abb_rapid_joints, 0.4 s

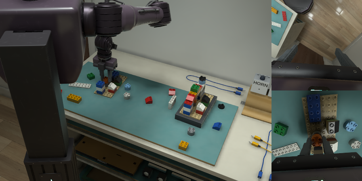R joints 71 45 -102 101 -67 -18 -10, 406 -189 61, 0 -1 -100, -44 -90 1, 30. L joints -12 138 20 106 -75 45 126, 431 354 455, 0 0 -100, 0 100 0, 110. Torso joints 835. Base. Camera -922 -262 991, 80 -5 -60, -5 -100 1
T_ROB_R: MoveAbsJ [70.5,44.6,-102.4,100.5,-66.7,-18.5,-9.9], vmax, fine, tool0;
T_ROB_R: g_MoveTo 30.2;
T_ROB_L: MoveAbsJ [-12.3,138.3,19.9,105.8,-75.3,45.0,126.2], vmax, fine, tool0;
T_ROB_L: g_MoveTo 110.0;
Set_torso [834.9];
Set_base [0.0,0.0,0.0];

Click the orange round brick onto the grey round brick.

T_ROB_R: MoveAbsJ [70.6,45.4,-102.2,101.6,-66.8,-18.5,-9.7], vmax, fine, tool0;
T_ROB_R: g_MoveTo 20.3;
T_ROB_L: MoveAbsJ [-11.7,138.2,19.8,106.1,-75.6,45.1,126.1], vmax, fine, tool0;
Set_torso [834.1];
